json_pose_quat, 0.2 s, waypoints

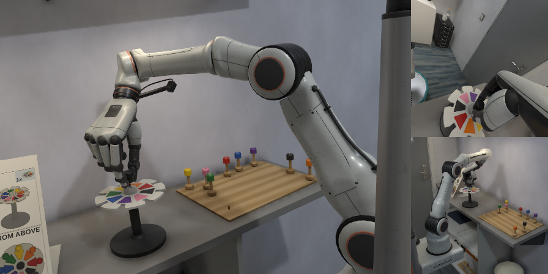R 514 306 178, 0 -1 -100, -59 81 -1, 4, tips 23 48 175, 23 83 177, 10 64 89, -14 61 80, -31 59 72. Base. Camera -257 548 469, 82 -51 -26, -55 -83 -10
{"arm": {"position": [0.514, 0.306, 0.178], "rotation": [0.000, -0.311, 0.950, -0.004], "gripper": 0.004, "thumb": [0.023, 0.048, 0.175], "index": [0.023, 0.083, 0.177], "middle": [0.010, 0.064, 0.089], "ring": [-0.014, 0.061, 0.080], "little": [-0.031, 0.059, 0.072]}, "base": [0.000, 0.000, 0.000]}

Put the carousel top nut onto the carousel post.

{"arm": {"position": [0.514, 0.306, 0.177], "rotation": [0.008, -0.311, 0.950, 0.001], "gripper": 0.000, "thumb": [0.024, 0.056, 0.173], "index": [0.024, 0.075, 0.175], "middle": [0.009, 0.064, 0.089], "ring": [-0.014, 0.062, 0.079], "little": [-0.030, 0.059, 0.073]}}
